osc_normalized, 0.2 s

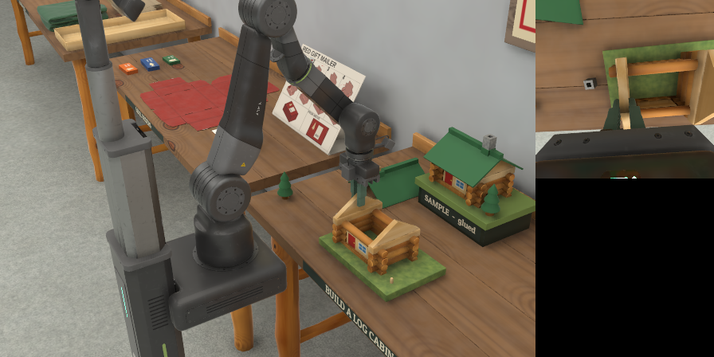R 421 -64 133, 0 0 -100, 3 -100 0, 13. Base. Camera -432 -1228 1036, 39 77 -50, 88 -47 -4

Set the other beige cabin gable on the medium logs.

[-0.001, 0.000, -0.002, 0.001, 0.004, 0.000, 0.34, 0.000, 0.000, 0.000]
